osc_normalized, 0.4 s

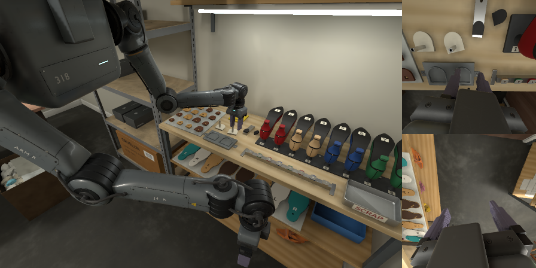R 584 -90 115, 0 0 -100, 0 -100 0, 94. L 413 515 102, 0 0 -100, 90 -44 0, 40. Base. Camera 577 -374 699, -32 75 -59, 93 36 -4

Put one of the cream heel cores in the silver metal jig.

[0.000, 0.000, 0.000, 0.000, 0.000, 0.000, -1.00, -0.101, 0.200, -0.036, -0.005, -0.002, 0.431, 0.15, 0.000, 0.000, 0.000]
